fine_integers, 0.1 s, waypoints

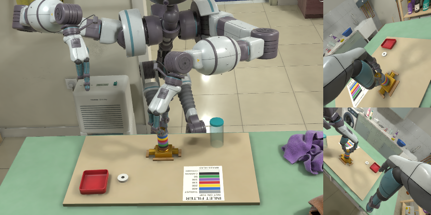R 603 -437 292, 0 0 -100, 100 0 0, 83, tips 21 -14 152, 22 126 154, 8 54 93. L 806 -192 143, -1 0 -100, -73 69 1, 15, tips 21 -38 153, 34 -72 155, 9 -74 154. Camera 2145 -396 1103, -83 13 -54, 20 98 -8
60274,-43710,29171,-22207,-22216,-8,8323,2138,-1378,15185,2184,12552,15408,839,5418,9284,80573,-19243,14343,12369,-28792,-120,1500,2075,-3771,15346,3429,-7235,15491,926,-7387,15422

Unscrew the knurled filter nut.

60303,-43739,29156,-22207,-22217,-8,8311,2125,-1353,15192,2165,12950,15255,842,5456,9259,80571,-19257,14366,17809,-25911,-44,75,2296,-5210,14966,3295,-6683,15282,890,-6735,15149
